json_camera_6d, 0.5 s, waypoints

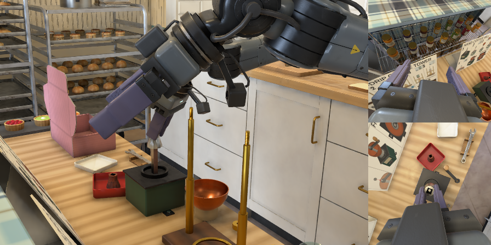R -70 23 1119, -39 80 45, 43 -27 86, 23. L -90 -14 564, -77 60 21, 2 -30 95, 94. Base. Camera 564, 1 -95 -31
{"right": {"position": [-0.070, 0.023, 1.119], "rotation": [-0.812, -0.531, 0.240, 0.430, -0.267, 0.862], "gripper": 0.023}, "left": {"position": [-0.090, -0.014, 0.564], "rotation": [-0.636, -0.739, -0.223, 0.020, -0.304, 0.952], "gripper": 0.094}, "base": [0.000, 0.000, 0.000]}

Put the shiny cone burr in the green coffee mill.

{"right": {"position": [-0.071, 0.076, 1.137], "rotation": [-0.812, -0.532, 0.240, 0.430, -0.268, 0.862], "gripper": 0.000}, "left": {"position": [-0.090, -0.014, 0.564], "rotation": [-0.643, -0.731, -0.229, 0.014, -0.310, 0.951], "gripper": 0.094}, "base": [0.000, 0.000, 0.000]}
